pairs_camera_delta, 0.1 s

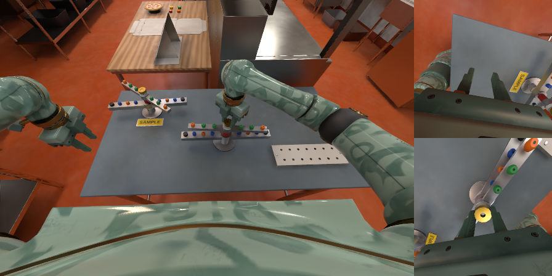R 85 -63 570, 0 51 86, 70 61 -37, 33. L -404 15 490, 2 51 86, -4 -86 51, 39. Base. Camera 617, 0 -51 -86

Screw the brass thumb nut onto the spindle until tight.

R: position x=-1 y=-1 z=+0 rotation rx=+0.5 ry=+13.8 rz=+23.2 grip=-33 | L: position x=+0 y=+0 z=+0 | base forward=+0 left=+0 turn_left=+0.0
